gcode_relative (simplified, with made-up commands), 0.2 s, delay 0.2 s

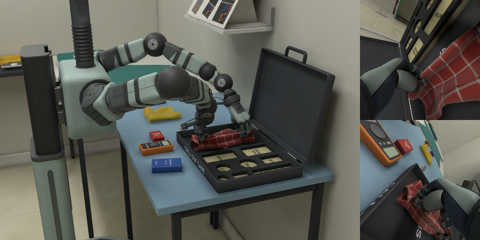R 423 -135 840, 16 6 -99, 6 100 7, 0, tips 12 35 102, 17 47 104, 3 48 104, -11 44 103. L 578 -141 838, 19 9 -98, -19 98 5, 1, tips 13 -33 103, 17 -47 105, 3 -46 104, -11 -43 102. Base. Camera -72 -1476 1484, 28 89 -37, 95 -31 -2

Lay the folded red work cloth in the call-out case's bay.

T1 G91 G1 X0.3 Y-2.2 Z-2.3 A0.0 B0.0 C0.0 S0.0
T2 G91 G1 X0.6 Y-2.1 Z-2.3 A0.0 B0.0 C0.0 S0.0
